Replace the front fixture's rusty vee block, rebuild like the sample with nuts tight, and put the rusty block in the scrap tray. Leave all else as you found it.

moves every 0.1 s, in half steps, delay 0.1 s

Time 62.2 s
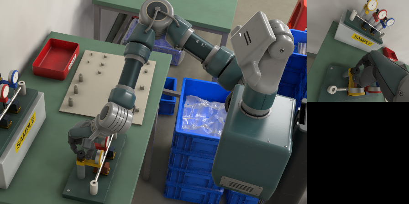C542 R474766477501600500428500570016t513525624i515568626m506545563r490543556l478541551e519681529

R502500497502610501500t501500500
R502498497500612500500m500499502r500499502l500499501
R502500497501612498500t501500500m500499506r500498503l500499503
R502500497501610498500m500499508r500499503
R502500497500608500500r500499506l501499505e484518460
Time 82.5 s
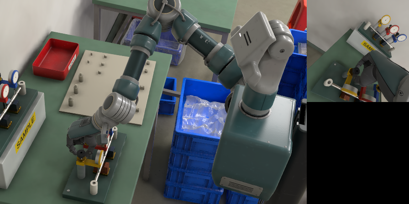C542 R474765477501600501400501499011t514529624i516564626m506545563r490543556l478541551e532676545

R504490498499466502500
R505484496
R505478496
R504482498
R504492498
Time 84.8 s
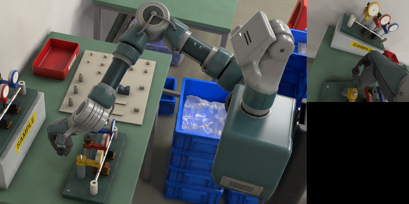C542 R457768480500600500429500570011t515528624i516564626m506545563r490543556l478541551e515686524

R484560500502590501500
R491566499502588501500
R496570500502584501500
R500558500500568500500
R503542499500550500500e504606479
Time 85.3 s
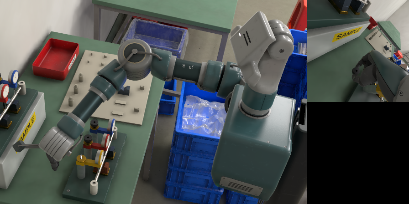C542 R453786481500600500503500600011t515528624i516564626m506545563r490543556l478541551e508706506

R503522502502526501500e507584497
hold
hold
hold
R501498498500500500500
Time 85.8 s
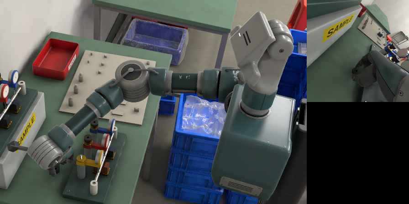C542 R453790481500600500519500598011t515528624i516564626m506545563r490543556l478541551e509716506

hold
R499504497
R497512498499500502500
R498512499e504518498
hold
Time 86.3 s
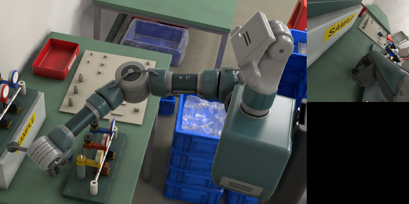C542 R453792481500600500519500598011t515528624i516564626m506545563r490543556l478541551e509718505

hold
R501500498
hold
hold
Rt501507498i500494498
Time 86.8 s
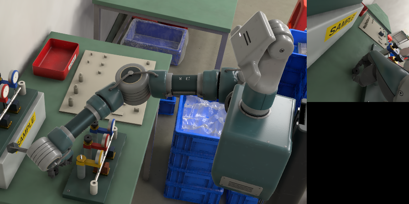C542 R452792481500600500519500598011t515528624i516564626m506545563r490543556l478541551e510719505

Rt500499500i500499500e501510498
Ri500501500
Rt500499500i500501500
R503496499t500498500i500502500
R503490499500502500500t500497500i500503500e502506501
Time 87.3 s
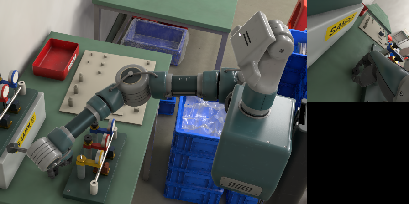C542 R453792481500600500519500598014t515526624i516566626m506545563r490543556l478541551e510720505

R503468499500506500500t500495500i500505500m500499504r500499504l500500502e499496502
R503448499500514500500t500497500m500498507r500499503l500499503e497482501
R500434500500544500500t500499500m500498507r500498506l501498506
R502432501500576500500m500500506r500499504
R504440498500592500500m500501505r500500504l500500503e490462440
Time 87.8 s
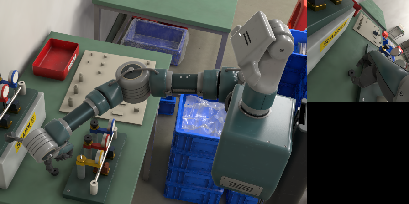C542 R452780481499600500542501591020t515522624i516571626m506542570r490541561l478540556e509716502

R504448498499590497500r500500503l500500502e493446430
R501458498500568500500e496460441
R503472499499544502500i499500500r500500502e499478467
R507482500500532500500r500500502l501500501e501486472
R506484501500528500500r500499501e499494474
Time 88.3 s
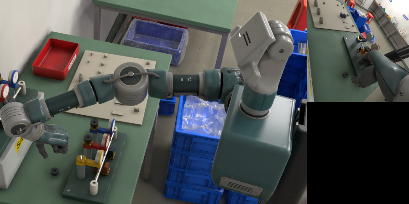C542 R453770481499600500588500547020t515522624i515572626m506543574r490541565l478539558e507706490

R505484499498528499500e503498472
R507488500498528499500e502500471
R509480501499538502500
R514472504499564502500
R522470511498588499500
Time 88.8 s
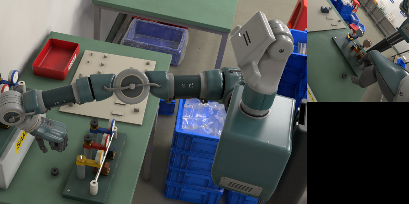C542 R453765481499600500599501516020t515522624i515572626m506543574r490540566l479539559e507702490

R528472515499596497500
R535476516498598499500e523456650
R537478516497598501500
R540482519497596501500
R545490518497596501500
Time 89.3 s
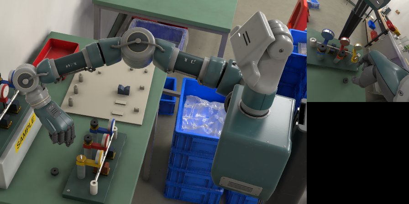C542 R460759486500600501574501433020t515522624i515572626m506543574r490540566l479539559e516689526

R548496517497598501500
R549498520497598501500
R548502522499596502500
R544506520500596500500e587464572
R537508513498588499500e573476554
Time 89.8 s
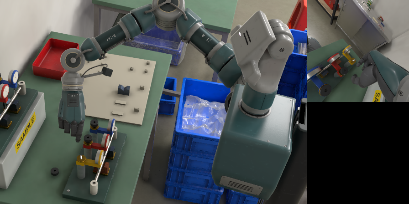C542 R472759492500600501493501400020t515522624i515572626m506543574r490540566l479539559e539677553

R525510506497568501500e550484533
R513510501499546502500e526482511
R505506499500522500500e510490503
R501502498500506500500
hold
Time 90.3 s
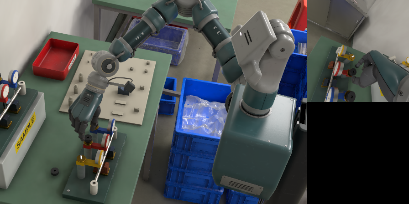C542 R477761494500600500449500414020t515522624i515572626m506543574r490540566l479539559e546673557

hold
R502508497
R503518495
R503524495
R502520497
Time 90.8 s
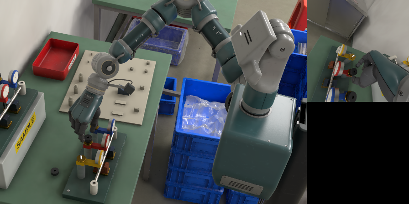C542 R477764494500600500449500414020t515522624i515572626m506543574r490540566l479539559e545674556

R502512497
hold
hold
hold
R501498498t500502500i500495499
Rt500505500i500493500
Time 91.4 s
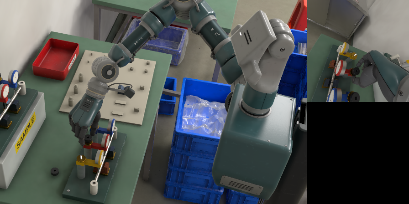C542 R477766494500600500449500414020t515522624i515571626m506543574r490540566l479539559e544675556

R501498498501500498500
Rt500504500i501495500
R502498497502498501500t500504500i500498499
Rt500501500i500497499
R502500497500498500500t500509498i501488497m500500499r500500499l500500499
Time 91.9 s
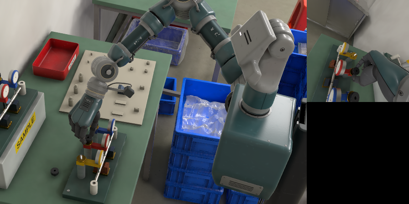C542 R477766494500600500450501413012t515527625i515566626m506544574r490540566l479539559e544675556

Rt501517495i503480494m500500497r500500497l500500497
R501498498500498500500t502523492i504475491
R501498498500496500500t502523492m500500497r500500497l501500497
R502498497500494500500t502523492m500500497r500500497
R502498497500480500500m500500497l500501498
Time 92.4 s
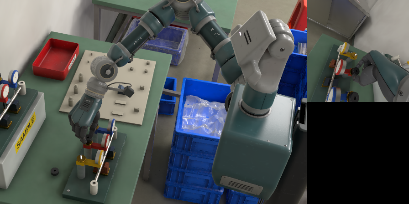C542 R477766494501600500452500412010t516529624i515563625m507544570r491540562l479539556e544676557

R502500497500460500500m500500497r500500497l500500498
R502500497501430498500
R504500498501404498500m500500497r499501497l500501498
R504500498500394500500
R505500496500392500500i505475490m500500497
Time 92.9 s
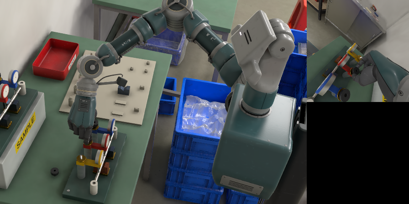C542 R477766494501600500510500400010t516529624i515564625m507544566r490540558l479540552e536690554

R505500496500390500500t501523492m500501498r500501499l500501499
R505500496501390498500
R507500497501392498500e442506422
R507500500503392499500t508523492m500500499r500501499
R507500500502392501500t510523492
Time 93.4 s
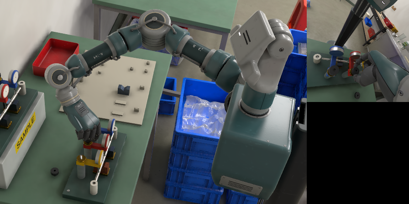C542 R477766493500600499590499456008t510529624i524561625m507545563r490541557l478542551e520694536

R505500499503392499500
R504500500503392499500t511524492r500501499
R503500502502392501500e485476463
R502500501500392500500t511524491i496477490
R502500501500392500500
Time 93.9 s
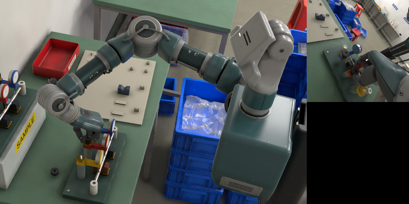C542 R478766494500600500585500553010t514528624i525561625m507545563r490543556l478542551e516689526

R499500502500392500500t511525491i493476489
R496498502500392500500t512524492i489476489
R499498502500392500500t513524491
R501500498500394500500i499476490e527464533
R500498496499394502500t502525491i503481493
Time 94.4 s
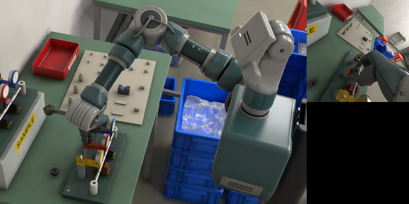C542 R478766495501600500499500600009t526528624i515561625m507545563r490543556l478542551e520680531

R498498496499392502500t496523492
R496498495499392502500t494522493i504479492
R496498495499394502500e556482565
R499498495500392500500t495521493i504477491
R500498493498392499500e571518583
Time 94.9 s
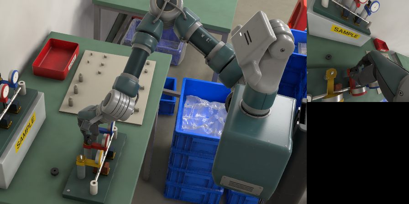C542 R478766495501600501415500553009t525530624i515563626m507545563r490543556l478542551e534675547

R501498494498392499500
R501498494497400501500t497521492
R501498494499438502500
R501498494499478502500
Rt497522492i504475490
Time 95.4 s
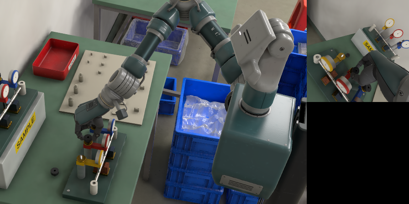C542 R477766495500600501403500477009t521530624i515564626m507545563r490543556l478542551e545676557

R502498497
Rt498517495i503481494
R502498497498510499500t500506499i501493499e500516504
R504500498498526499500t501500500i500501500e496530507
R504500498501560498500t502499500
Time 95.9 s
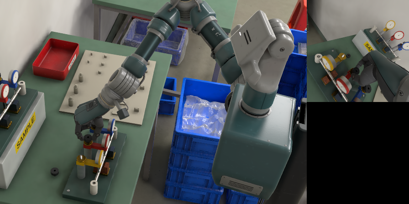C542 R477765494500600500402500482011t519528624i515565626m507545563r490543556l478542551e545679559

R504500498501594498500t502498499i500501499
R502500497501608498500t501497500i500501500
R503502499503612499500t500497500i500502500
R503500499503612499500e430508427
R504500498503612499500t498499500m500499503r500499502l500499501
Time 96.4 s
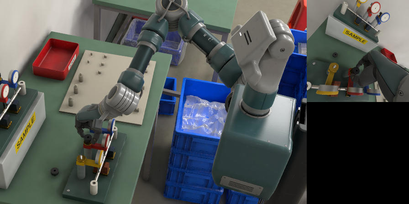C542 R478766494501600500423501564016t521526624i515569626m507545563r490543556l478542551e529683545

R504500498503612499500t497499500m500499506r500498506l500500503e444512426
R504500498503612499500t496499500m499500507r500499505l500499503
R502500497501612498500m499500506r500499503l501497504e463516442
R502500497500612500500t497500500m500500505r500500502l501498504
R502498497502612501500i500499499m500499503r500500502l501499503
